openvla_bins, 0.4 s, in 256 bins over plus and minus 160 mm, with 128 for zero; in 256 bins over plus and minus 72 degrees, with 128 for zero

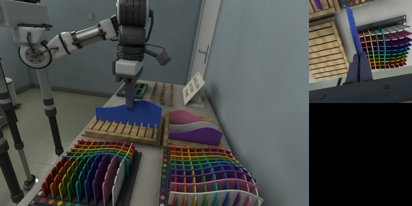R -69 -3 471, -9 90 43, -10 42 -90, 2. Base. Camera 397, 10 -90 -43

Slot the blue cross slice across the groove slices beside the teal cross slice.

78 154 77 128 128 128 1 128 128 128
